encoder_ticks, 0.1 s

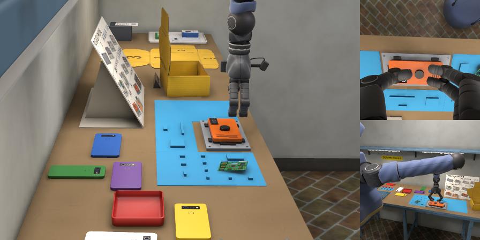R joints 106 53 -128 106 -63 2 37, 708 -403 77, 0 0 -100, -24 97 0, 32, tips 0 -28 158, 15 26 160, -15 26 160. Torso joints 746. Base. Camera 514 1229 622, 20 -92 -33, -97 -22 3
3254,2649,595,3259,1326,2073,2467,32,0,-28,158,15,26,160,-15,26,160,746,0,0,2048

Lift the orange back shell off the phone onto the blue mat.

3254,2647,601,3255,1321,2077,2466,32,0,-28,158,15,27,160,-15,27,160,742,0,0,2048
